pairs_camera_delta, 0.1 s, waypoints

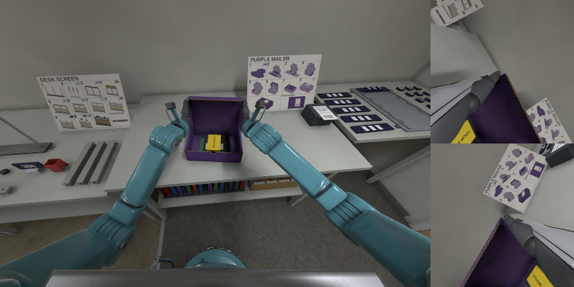R 43 -138 565, -82 -44 37, 51 -26 82, 31, tips 55 104 74, 26 144 96, 5 156 98. L -42 -138 566, 82 -44 37, 51 27 -81, 32, tips 56 -104 74, 27 -144 96, 5 -157 97. Base. Head 0 50. Camera 559, 0 -64 -77

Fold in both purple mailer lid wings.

R: position x=-9 y=+24 z=-6 rotation rx=+8.7 ry=-0.9 rz=-0.4 grip=-15 thumb thumb_x=+0 thumb_y=+0 thumb_z=+0 index index_x=+0 index_y=-3 index_z=+3 middle middle_x=-3 middle_y=-6 middle_z=+8 | L: position x=+6 y=+23 z=-4 rotation rx=+8.5 ry=+0.9 rz=+0.4 grip=-15 thumb thumb_x=+0 thumb_y=-1 thumb_z=+0 index index_x=-1 index_y=+2 index_z=-1 middle middle_x=-2 middle_y=+8 middle_z=+8 | base forward=+0 left=+0 turn_left=+0.0 | head pan=+0.1 tilt=+0.0
